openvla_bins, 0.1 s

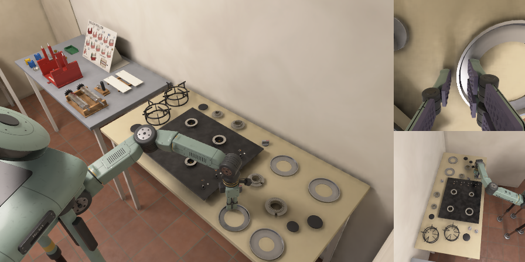R 147 310 1334, 8 74 67, 14 66 -74, 20. Base. Camera 1972, -8 -74 -66

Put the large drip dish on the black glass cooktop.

128 128 128 128 128 128 43 128 128 128
